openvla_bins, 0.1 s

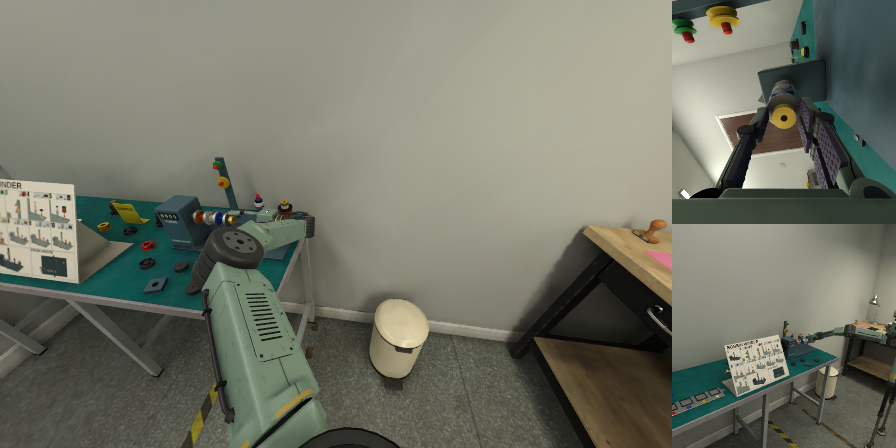R -346 -13 771, -99 -8 12, -2 91 42, 39. Base. Camera 554, 0 -81 -58

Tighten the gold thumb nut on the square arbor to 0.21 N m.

128 128 128 111 127 130 56 128 128 128
